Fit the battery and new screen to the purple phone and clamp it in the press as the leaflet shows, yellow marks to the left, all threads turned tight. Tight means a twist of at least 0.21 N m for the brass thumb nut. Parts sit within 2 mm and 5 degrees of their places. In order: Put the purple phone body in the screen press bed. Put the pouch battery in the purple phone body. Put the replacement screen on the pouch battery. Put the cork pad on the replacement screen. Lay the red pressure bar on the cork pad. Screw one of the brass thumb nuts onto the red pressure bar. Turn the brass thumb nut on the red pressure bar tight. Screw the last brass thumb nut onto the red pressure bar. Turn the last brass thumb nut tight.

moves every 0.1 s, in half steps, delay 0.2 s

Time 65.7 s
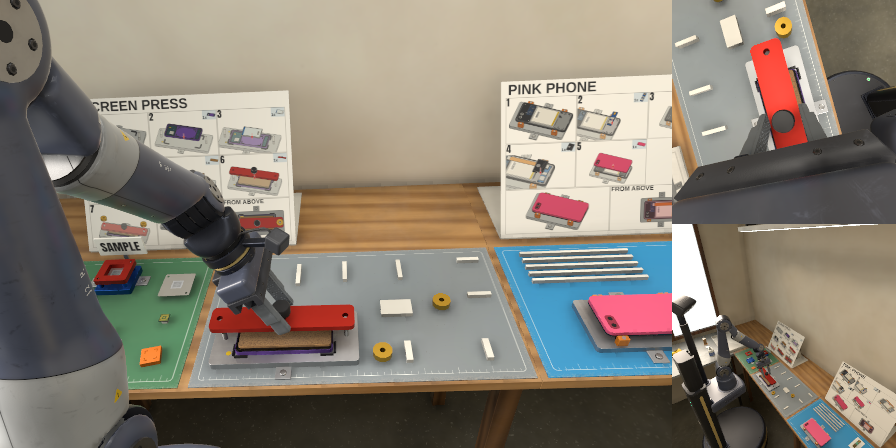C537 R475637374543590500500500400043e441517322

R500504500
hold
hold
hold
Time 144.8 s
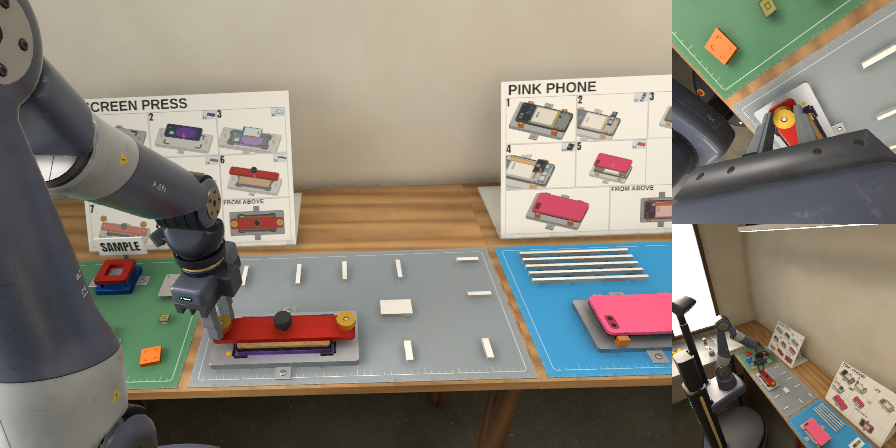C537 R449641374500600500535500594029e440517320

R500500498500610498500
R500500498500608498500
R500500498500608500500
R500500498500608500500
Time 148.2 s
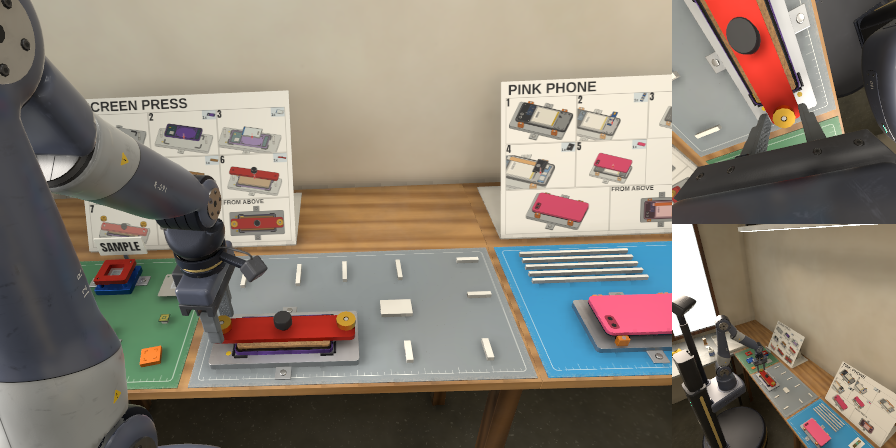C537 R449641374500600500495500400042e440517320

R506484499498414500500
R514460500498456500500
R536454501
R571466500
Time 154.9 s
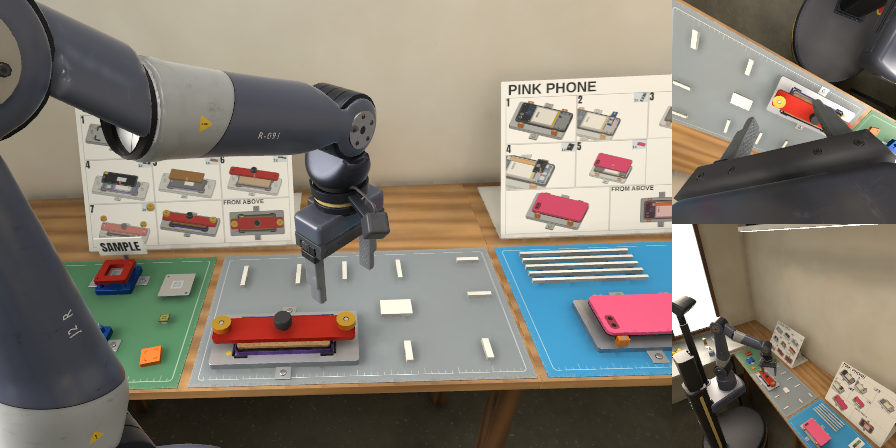C537 R498613368500600500428500430080e447516313

hold
hold
hold
hold
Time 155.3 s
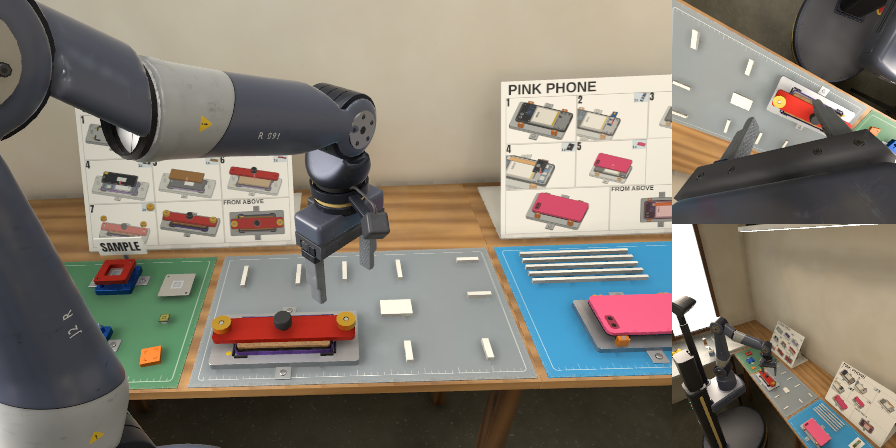C537 R498613368500600500428500430080e447516313

hold
hold
hold
hold
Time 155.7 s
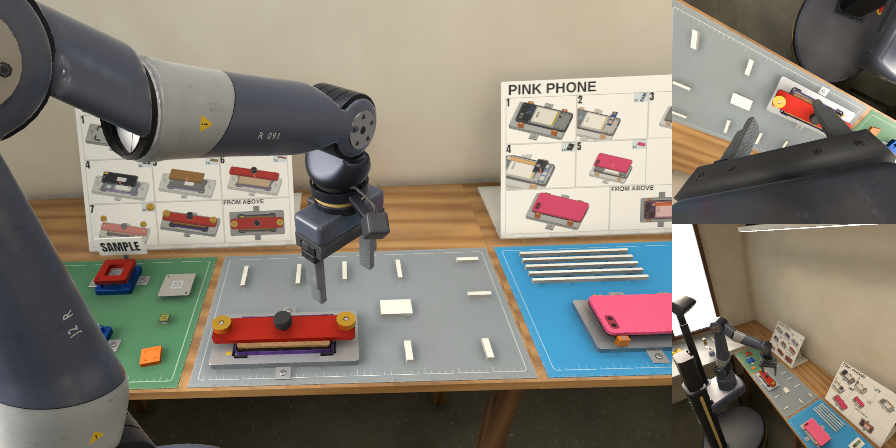C537 R498613368500600500428500430080e447516313

done
